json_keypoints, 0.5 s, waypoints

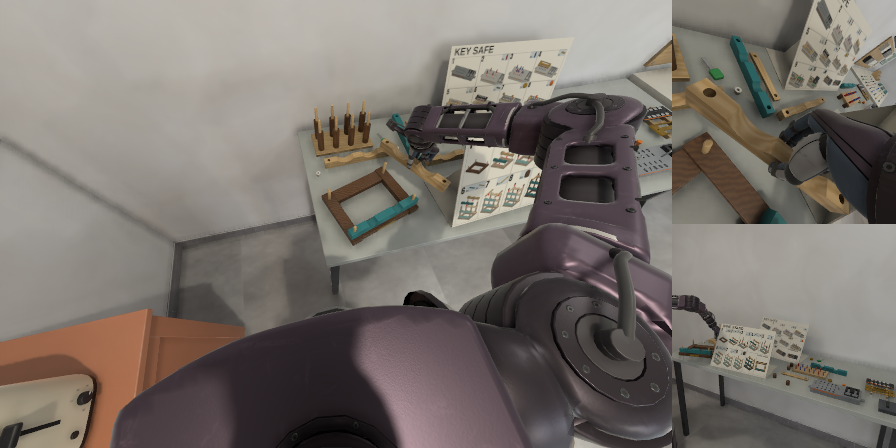R 527 -360 113, -6 11 -99, 48 -87 -12, 19, tips 12 24 104, 20 55 105, 5 56 105, -8 35 48, -18 34 43. Base. Camera 113 -18 644, 44 -10 -89, -23 -97 0
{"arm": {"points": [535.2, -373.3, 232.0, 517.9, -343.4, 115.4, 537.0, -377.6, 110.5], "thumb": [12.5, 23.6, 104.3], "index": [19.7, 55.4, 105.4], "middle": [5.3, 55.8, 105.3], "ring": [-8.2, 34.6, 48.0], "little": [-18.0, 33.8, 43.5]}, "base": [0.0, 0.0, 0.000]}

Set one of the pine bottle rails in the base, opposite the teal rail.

{"arm": {"points": [561.8, -279.6, 285.3, 537.1, -267.5, 167.8, 559.1, -278.4, 164.7], "thumb": [13.8, 39.2, 100.1], "index": [18.7, 46.8, 103.1], "middle": [5.3, 48.1, 102.8], "ring": [-8.3, 34.3, 48.5], "little": [-17.7, 33.9, 43.5]}, "base": [0.0, -0.1, 0.000]}
